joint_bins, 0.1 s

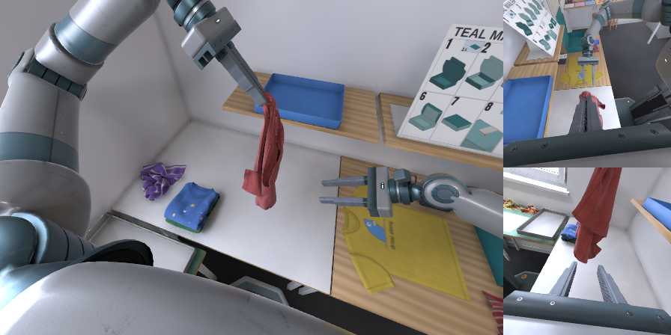R joints 61 61 -80 125 101 -36 -46, 478 -106 1090, 7 82 -57, 100 -3 9, 50. L joints 87 51 -55 121 117 -78 -13, 483 118 1369, 1 -66 -75, -100 -3 1, 3. Torso joints 877. Base. Head 18 52. Camera 127 23 1594, 58 19 -79, 31 -95 0

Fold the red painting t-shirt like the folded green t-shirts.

129 128 127 130 122 130 136 100 131 128 126 130 124 128 137 0 128 128 128 128 128 128
